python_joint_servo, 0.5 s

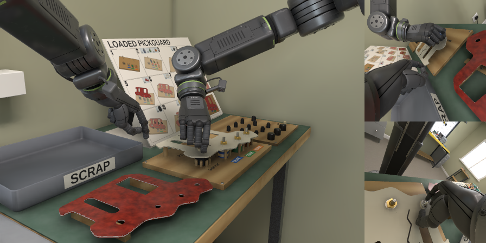R joints 67 3 -102 52 121 -76 -111, 433 43 29, -6 3 -100, -86 50 7, 15, tips 14 20 91, 14 58 91, 6 37 62, -8 34 55, -18 32 50. L joints 72 55 -103 97 98 -29 -48, 496 191 66, 13 4 -99, -27 96 0, 0, tips 28 -66 80, 24 -92 102, 5 -33 54, -8 -32 50, -19 -32 46. Torso joints 850. Base. Camera -68 461 273, 78 -57 -26, -59 -81 1
right.servo_j([1.171, 0.051, -1.776, 0.906, 2.108, -1.330, -1.929])
right.gripper.move(0.015)
right.move_thumb(0.014, 0.020, 0.091)
right.move_index(0.014, 0.058, 0.091)
right.move_middle(0.006, 0.037, 0.062)
right.move_ring(-0.008, 0.034, 0.055)
right.move_little(-0.018, 0.032, 0.050)
left.servo_j([1.249, 0.964, -1.794, 1.685, 1.705, -0.515, -0.831])
left.gripper.move(0.000)
left.move_thumb(0.028, -0.066, 0.080)
left.move_index(0.024, -0.092, 0.102)
left.move_middle(0.005, -0.033, 0.054)
left.move_ring(-0.008, -0.032, 0.050)
left.move_little(-0.019, -0.032, 0.046)
torso.move(0.850)
base.move(0.000, 0.000, 0.000)

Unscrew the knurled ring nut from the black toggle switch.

right.servo_j([1.254, 0.361, -1.928, 1.470, 1.949, -0.548, -0.998])
right.gripper.move(0.011)
right.move_thumb(0.015, 0.022, 0.090)
right.move_index(0.015, 0.057, 0.091)
right.move_middle(0.005, 0.037, 0.062)
right.move_little(-0.018, 0.033, 0.050)
left.servo_j([1.249, 0.966, -1.793, 1.686, 1.708, -0.516, -0.833])
left.move_thumb(0.027, -0.066, 0.080)
left.move_ring(-0.008, -0.032, 0.049)
left.move_little(-0.018, -0.032, 0.046)
